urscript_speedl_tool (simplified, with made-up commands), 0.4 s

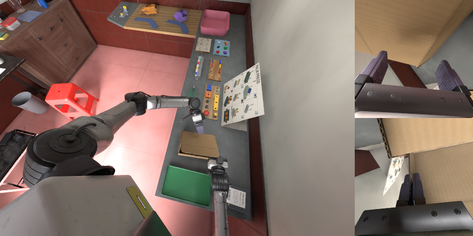R 231 722 121, 15 35 93, -99 -2 16, 2. L 147 720 265, 30 64 -71, 8 73 68, 94. Base. Camera 1630, 0 90 43, 100 0 0

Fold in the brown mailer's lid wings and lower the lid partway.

right: speedl(in_tool([0.000, 0.000, 0.000, 0.00, 0.00, 0.00]), a=5)
right: rq_move(245)
left: speedl(in_tool([0.007, -0.010, 0.083, 0.04, 0.03, 0.01]), a=5)
left: rq_move(0)
set_base([0.000, 0.000, 0.000])
